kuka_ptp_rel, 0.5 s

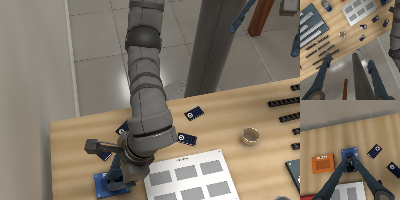R joints 40 5 -8 74 113 140 21, 637 -332 29, 9 -36 -93, -97 -23 0, 10. L joints 109 19 -90 111 -106 108 -150, 395 -2 285, 0 0 -100, -46 -89 0, 124. Camera 876 -246 766, -54 0 -84, -2 100 1

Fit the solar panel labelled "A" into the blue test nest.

R: PTP_REL {A1 0.42, A2 0.50, A3 1.25, A4 -0.92, A5 0.97, A6 -1.68, A7 -0.06}
R: GRIP(20.4)
